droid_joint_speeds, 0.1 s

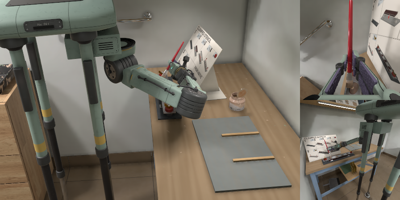R joints 58 85 -112 137 19 14 -98, 514 302 134, -5 100 -5, 85 2 -52, 12. Torso joints 613. Base. Camera 150 -1249 809, 13 86 -49, 98 -17 -4

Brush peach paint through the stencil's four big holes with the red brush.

[0.02, 0.04, 0.01, 0.03, 0.08, 0.01, -0.07, 1.00, 0.000, 0.000, 0.000, 0.00]
